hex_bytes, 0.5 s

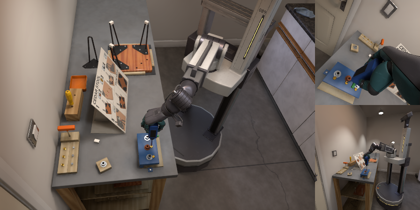R 45 960 603, 2 100 0, -100 2 -7, 36, tips 15 21 122, 21 71 123, 5 71 122, -12 70 120, -28 69 108. Base. Camera 1192, 6 79 61, 100 -7 0

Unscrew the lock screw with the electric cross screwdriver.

800800800800800800C8D800800800800800800800800800800800800800800800800800800
